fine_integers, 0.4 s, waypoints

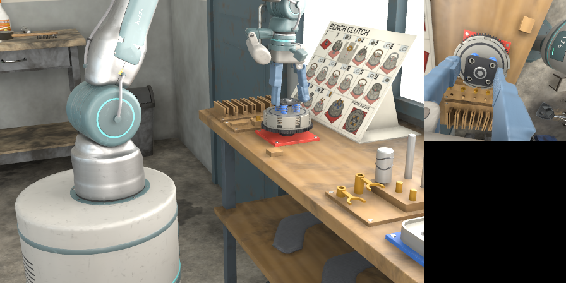R 519 52 96, -7 3 -100, -97 22 8, 64. Base. Camera -291 -1059 437, 46 83 -31, 87 -49 -3
51948,5211,9559,19323,-24224,-1015,6426,0,0,0

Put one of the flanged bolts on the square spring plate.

51783,5246,11404,19324,-24217,-991,6426,8,-68,0
